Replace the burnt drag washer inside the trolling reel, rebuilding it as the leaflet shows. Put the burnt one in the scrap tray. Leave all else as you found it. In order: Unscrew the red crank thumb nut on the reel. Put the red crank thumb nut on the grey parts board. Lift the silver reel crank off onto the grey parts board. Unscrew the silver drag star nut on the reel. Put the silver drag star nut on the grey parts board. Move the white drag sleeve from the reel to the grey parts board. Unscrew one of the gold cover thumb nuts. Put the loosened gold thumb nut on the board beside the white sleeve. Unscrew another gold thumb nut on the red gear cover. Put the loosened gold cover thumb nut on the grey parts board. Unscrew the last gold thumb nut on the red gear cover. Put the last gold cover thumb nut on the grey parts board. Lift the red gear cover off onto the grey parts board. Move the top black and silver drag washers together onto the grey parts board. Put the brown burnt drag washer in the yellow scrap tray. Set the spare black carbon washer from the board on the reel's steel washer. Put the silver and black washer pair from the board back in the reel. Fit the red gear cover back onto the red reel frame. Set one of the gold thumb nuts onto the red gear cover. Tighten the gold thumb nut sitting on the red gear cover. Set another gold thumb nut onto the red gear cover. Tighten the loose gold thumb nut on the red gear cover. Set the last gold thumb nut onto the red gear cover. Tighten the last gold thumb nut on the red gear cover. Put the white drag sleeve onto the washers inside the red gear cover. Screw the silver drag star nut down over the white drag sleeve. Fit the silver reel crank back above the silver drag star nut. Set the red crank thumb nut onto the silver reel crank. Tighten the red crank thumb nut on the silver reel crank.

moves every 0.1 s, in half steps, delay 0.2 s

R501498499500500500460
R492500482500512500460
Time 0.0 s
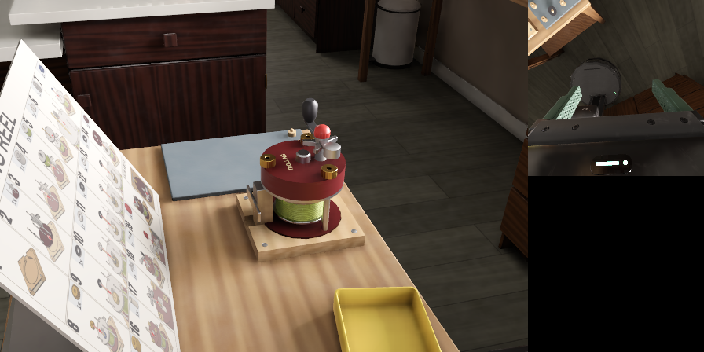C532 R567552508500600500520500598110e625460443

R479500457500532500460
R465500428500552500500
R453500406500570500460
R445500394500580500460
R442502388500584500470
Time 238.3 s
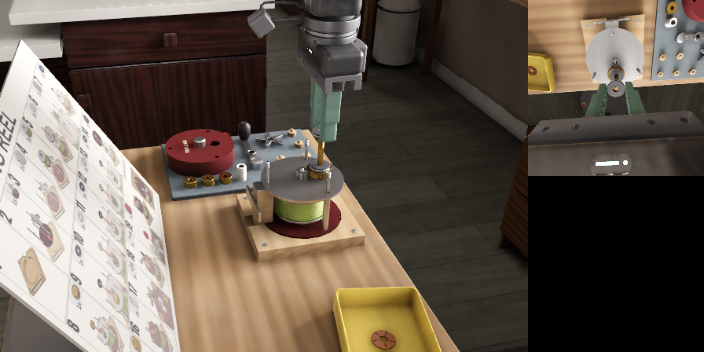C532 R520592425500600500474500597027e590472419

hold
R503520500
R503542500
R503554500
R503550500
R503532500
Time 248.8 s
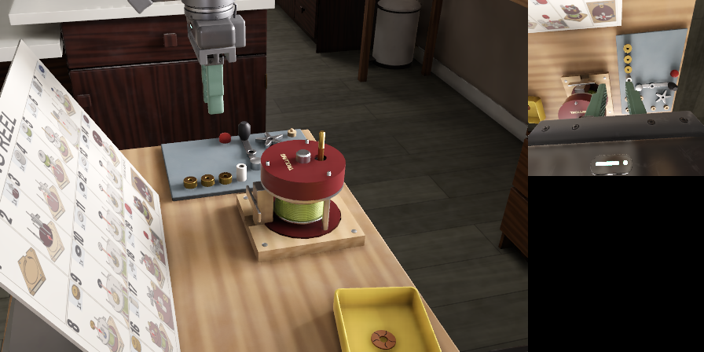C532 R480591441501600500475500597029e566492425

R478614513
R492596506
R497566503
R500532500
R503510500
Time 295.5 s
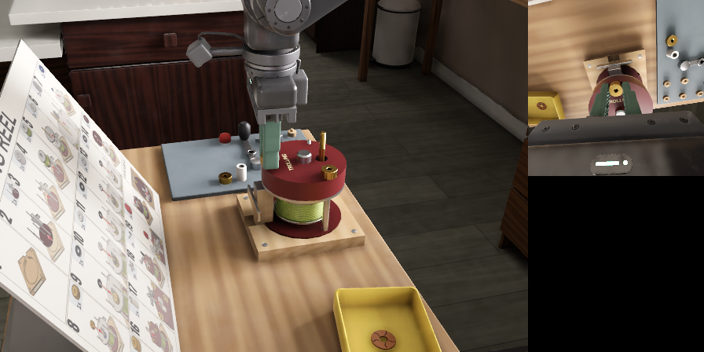C532 R502600420500600500496500600019e575484416

R501500501500622500500
R501500501500622500500
R501500501500622500500
R501500501500622500500
R501500501500622500500
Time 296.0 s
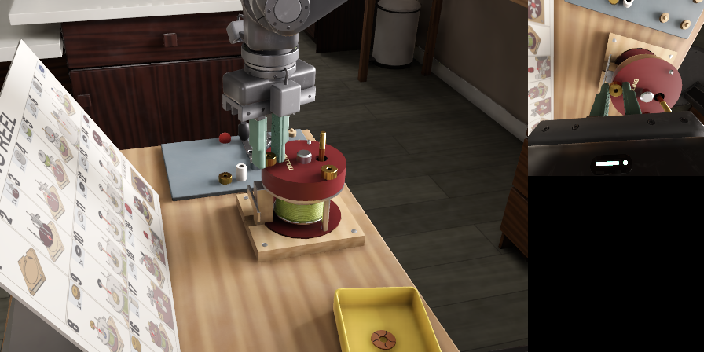C532 R502600420500600500593500536019e575484416

R501500501500622500500
R501500501500622500500
R501500501500620500500
R503500503500612500500
R503500503500572500500
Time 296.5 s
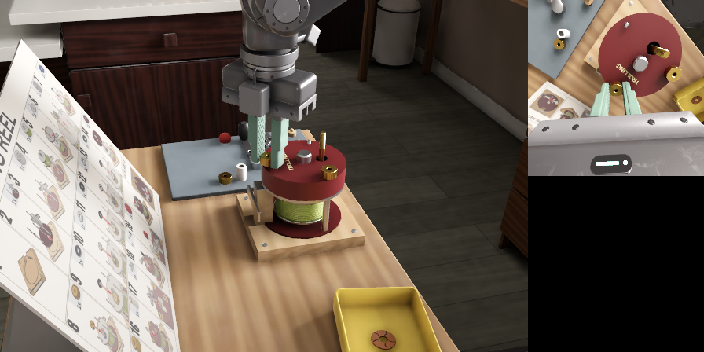C532 R502600420500600500573500431019e575484416

R504500501500528500500
hold
hold
R501498501500500500500
hold
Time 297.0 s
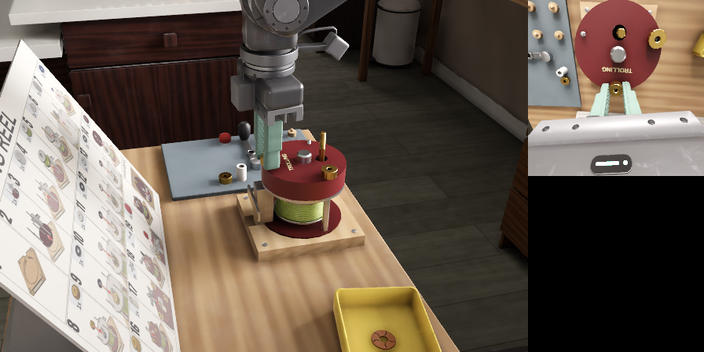C532 R502600420500600500537500407019e575484416

hold
hold
R501498501500500500510
R501498501500500500507
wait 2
R503498500500496500500
R503498500500458500500
R504500501500410500500
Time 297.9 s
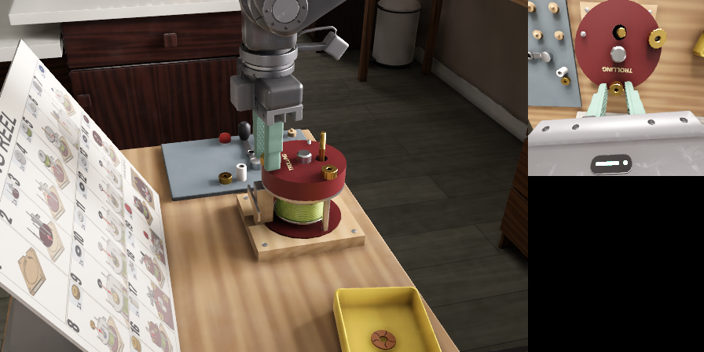C532 R502600420500600500537500407026e575484416

R504500501500384500500
R501498501500380500500
R501498501500380500500
R503498500500378500500
R503498500500378500500
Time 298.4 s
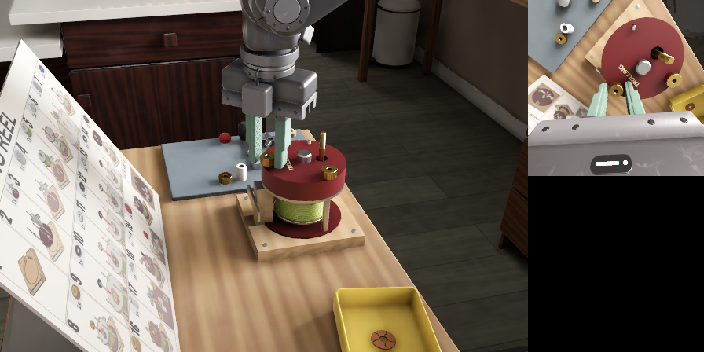C532 R502600420500600500598500479026e575484416

R501498501500378500500
R501500501500378500500
R501500501500378500500
R503498500500378500500
R504498501500380500500
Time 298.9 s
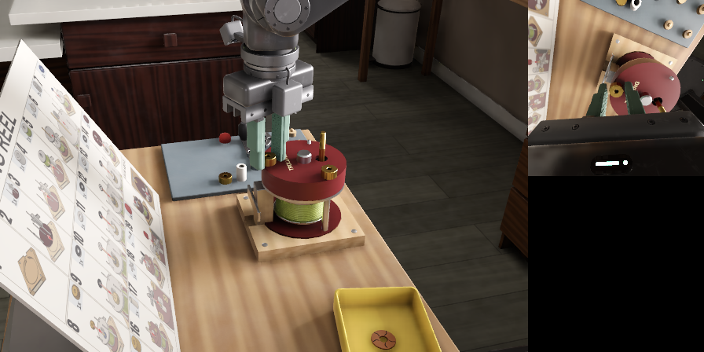C532 R502600420500600500569500572026e575484416

R504498501500380500500
R501498501500378500500
R501498501500378500500
R501498501500378500500
R501498501500378500500
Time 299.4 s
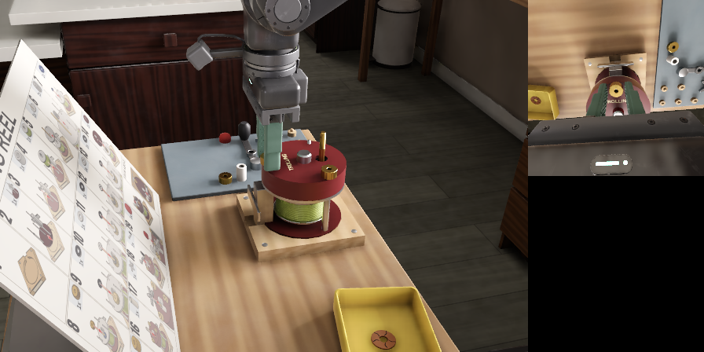C532 R502600420500600500465500594026e575484416

R501498501500378500500
R503498500500378500500
R503498500500378500500
R503498500501380501500
R501498501499380501500
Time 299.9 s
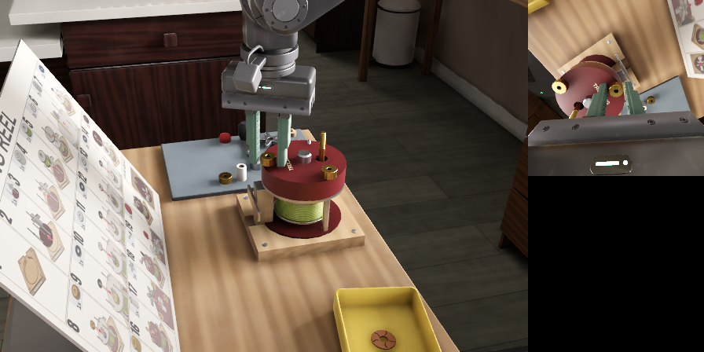C532 R502600420501600500400501497026e575484416

R501498501500378500500
R501500501500378500500
R503500500500378500500
R503498500500382500500
R501498501500418500500
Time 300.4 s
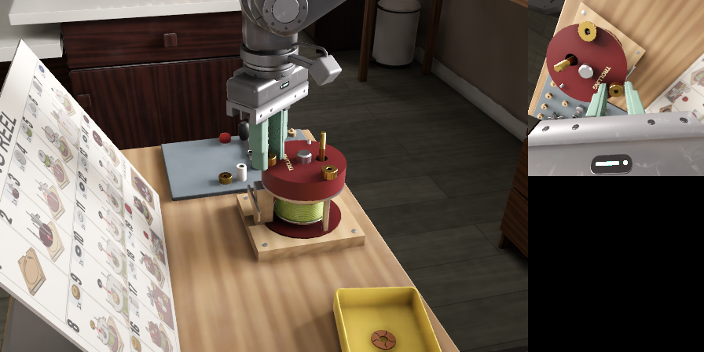C532 R502600420501600500459500409026e575484416

R501498501499466501500
hold
hold
R503498500500500500474
hold
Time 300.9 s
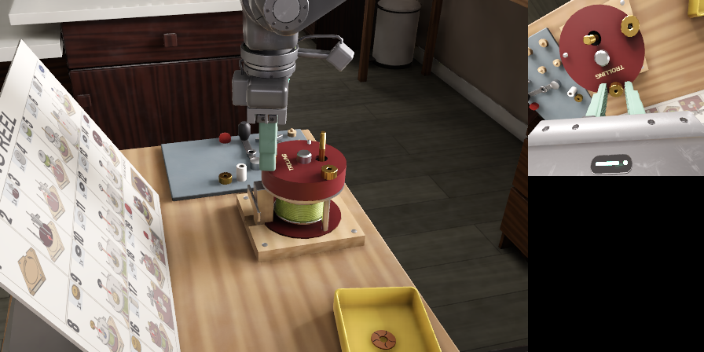C532 R502600420500600500495500400026e575484416

hold
hold
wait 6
R501498501500504500500
R501498501500542500500
R501498501500588500500
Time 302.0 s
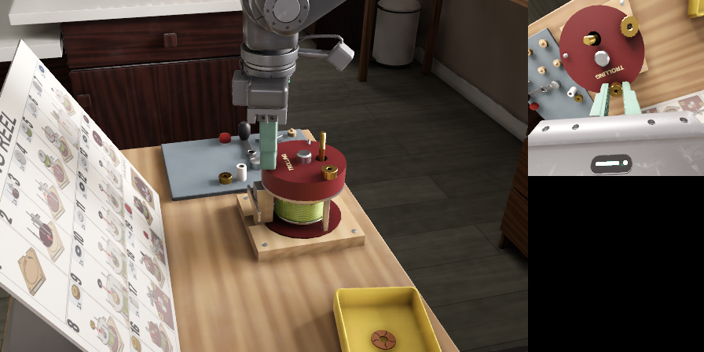C532 R502600420500600500494500400019e575484416

R501498501500614500500
R501498501500620500500
R501498501500622500500
R503498503500622500500
R503498503500622500500
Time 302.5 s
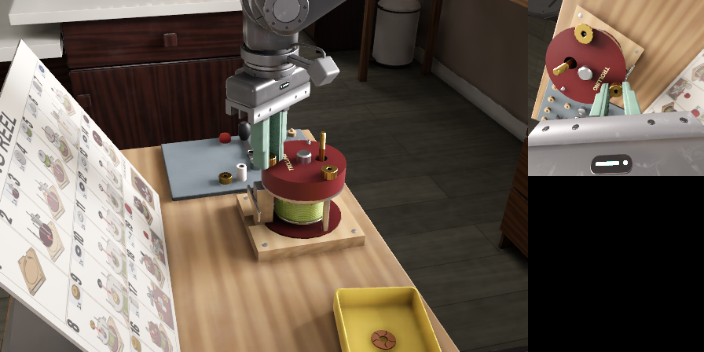C532 R502600420500600500427500432019e575484416

R503498503500622500500
R501498501500622500500
R504498501500620500500
R504498501500620500500
R504498501500622500500
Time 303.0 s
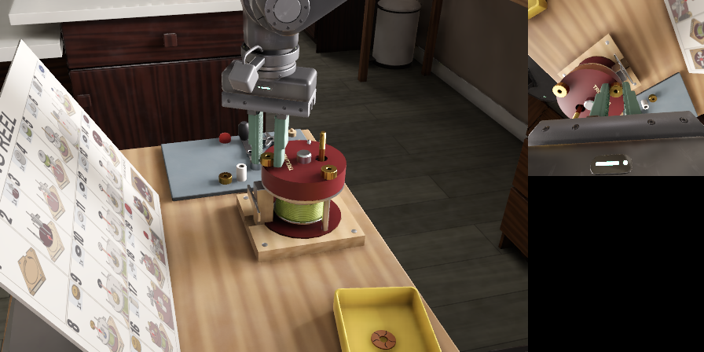C532 R502600420500600500411500546019e575484416

R504498501500622500500
R504498501500622500500
R504498501500622500500
R504498501500622500500
R503498500500622500500
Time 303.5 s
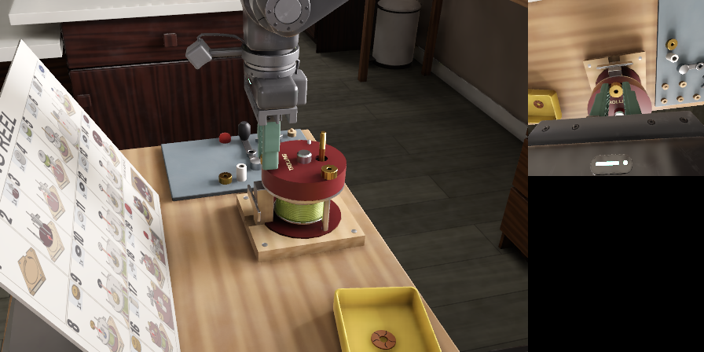C532 R502600420500600500503500600019e575484416

R503498500500622500500
R503498500499622501500
R503498500499622501500
R503498500500620500500
R503498500500620500500
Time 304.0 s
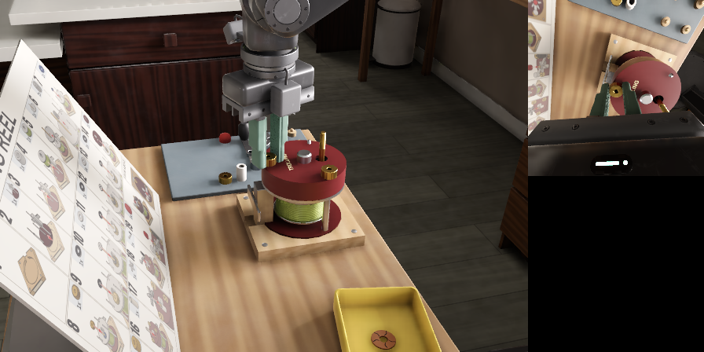C532 R502600421500600501592500540019e575484416

R503498500500622500500
R503498500499622501500
R503498500499622501500
R503498500500618500500
R503498500500582500500
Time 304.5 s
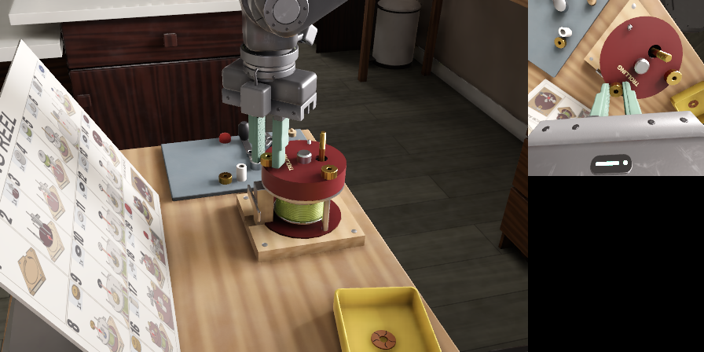C532 R502600420500600500576500435019e575484416

R503498500500534500500
hold
hold
R501498501500500500510
R501498501500500500507
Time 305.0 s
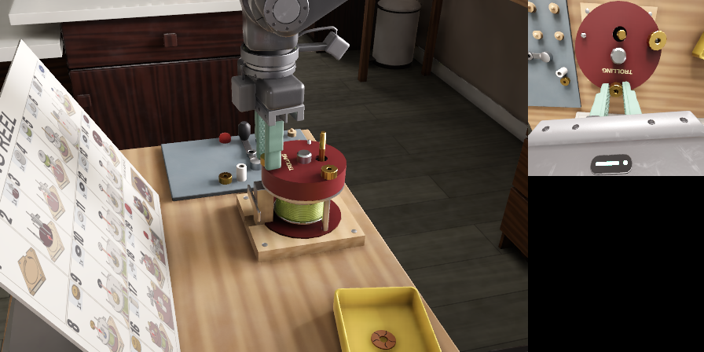C532 R502600420500600500537500407019e575484416

hold
hold
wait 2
R503498500500482500500
R503498500500436500500
R503498500500396500500
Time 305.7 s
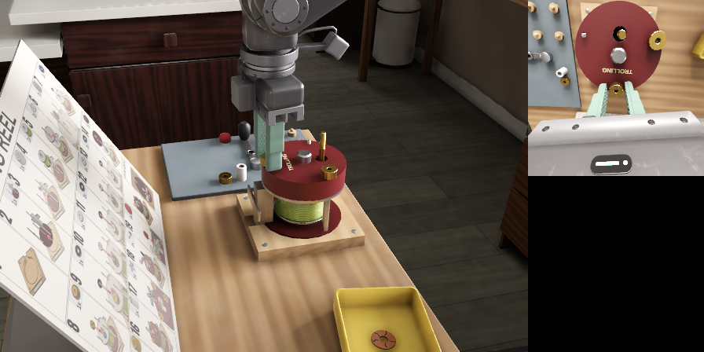C532 R502600420500600500542500409026e575484416

R501498501500380500500
R501498501500378500500
R501500501500378500500
R501500501500380500500
R503498500500380500500
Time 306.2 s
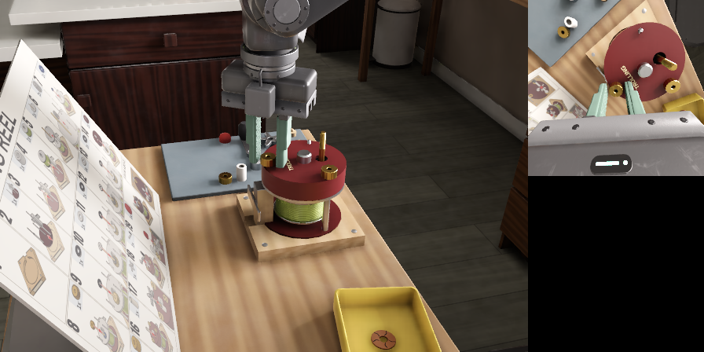C532 R502600420500600501600500491026e575484416

R503498500500378500500
R501498501499378499500
R501498501499378499500
R501498501500378500500
R503498500500378500500
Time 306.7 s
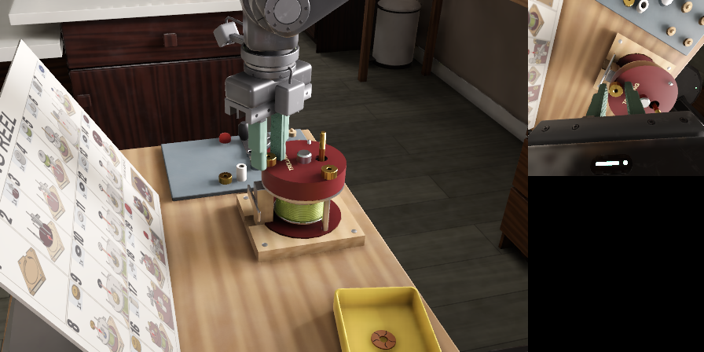C532 R502600420500600500561500579026e575484416

R503498500500378500500
R501498501500380500500
R501498501500380500500
R501500501500378500500
R503500500500378500500
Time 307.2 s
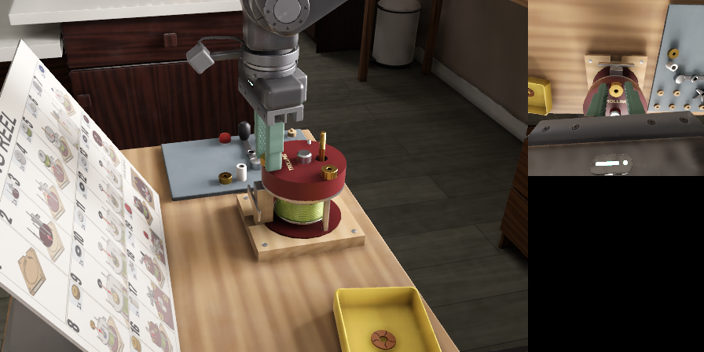C532 R502600420500600500445500584026e575484416

R503498500500378500500
R501498501500378500500
R501498501499378501500
R501498501500378500500
R504498501500378500500
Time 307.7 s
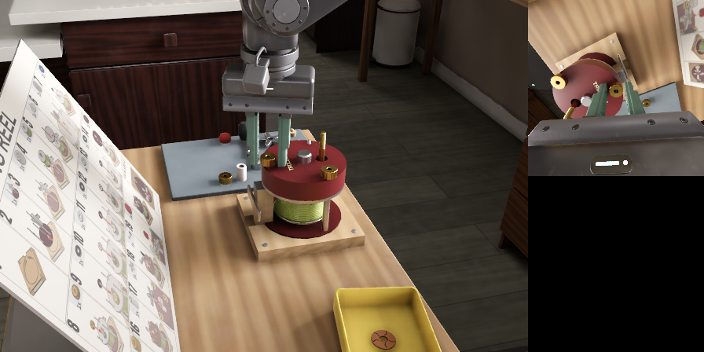C532 R502600420500600500400500498026e575484416

R503498500500380500500
R501498501500380500500
R501498501500378500500
R501500501500396500500
R503498500499442501500
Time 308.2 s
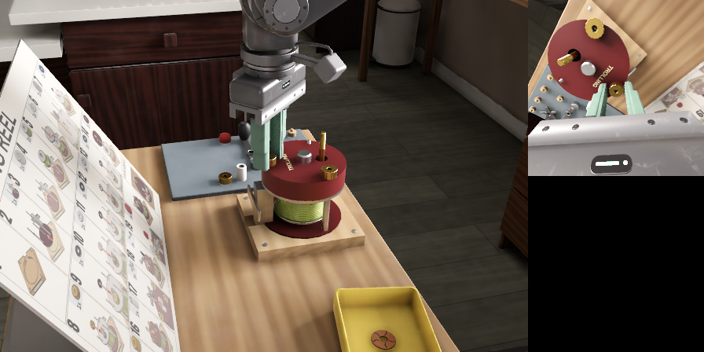C532 R502600420500600500459500409026e575484416

R503498500
hold
hold
R501498501500500500474
hold
hold
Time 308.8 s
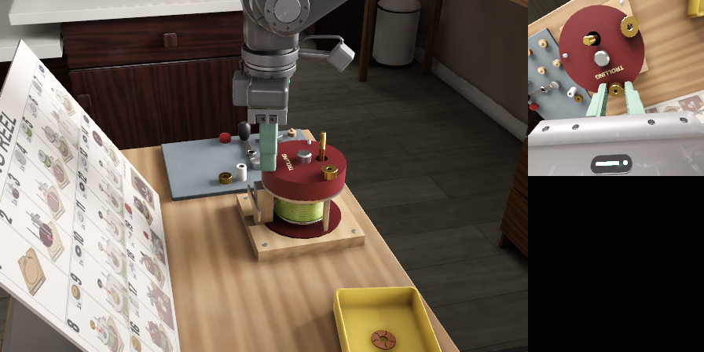C532 R502600420500600500494500400026e575484416

hold
hold
hold
R501500501500520500500
R501500501500566500500
R501500501500604500500
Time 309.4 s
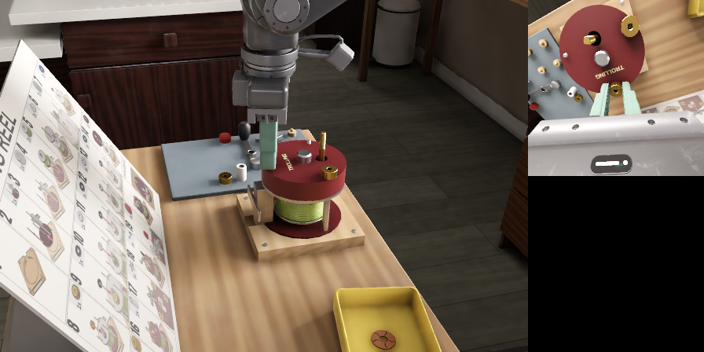C532 R502600420500600500489500401019e575484416

R501500501500618500500
R501500501500620500500
R501500501500622500500
R501500501500622500500
R501500501500622500500
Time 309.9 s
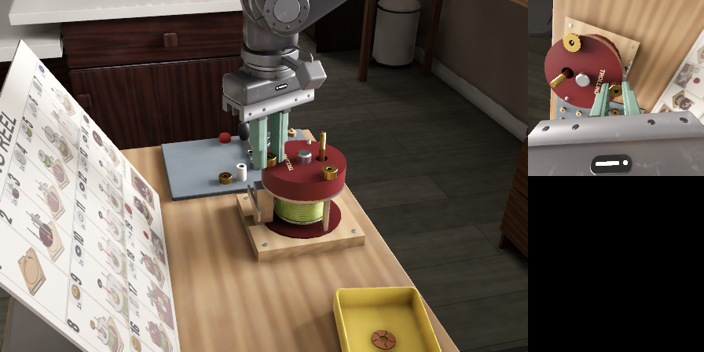C532 R502600420500600500409500459018e575484416

R501500501500622500500
R501500501500622500500
R501500501500622500500
R503500500500622500500
R503500500500620500500
